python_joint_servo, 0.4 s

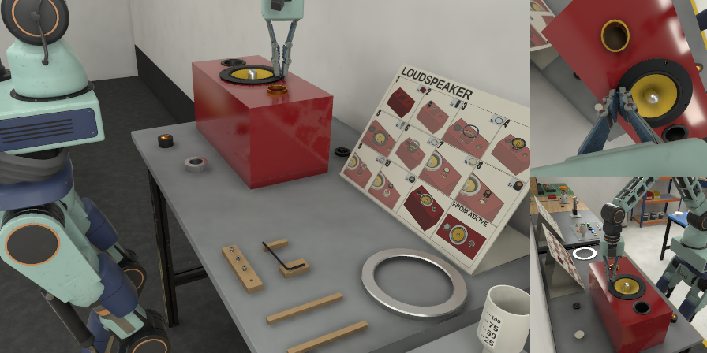R joints 4 36 17 91 -12 55 -53, 565 81 229, 0 1 -100, -94 34 0, 6. Torso joints 396. Base. Camera 16 -979 549, 38 80 -47, 90 -43 0
arm.servo_j([0.062, 0.633, 0.294, 1.580, -0.204, 0.956, -0.930])
arm.gripper.move(0.006)
torso.move(0.396)
base.move(0.000, 0.000, 0.000)

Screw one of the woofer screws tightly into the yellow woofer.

arm.servo_j([-0.091, 0.619, 0.081, 1.577, -0.061, 0.949, -0.136])
arm.gripper.move(0.000)
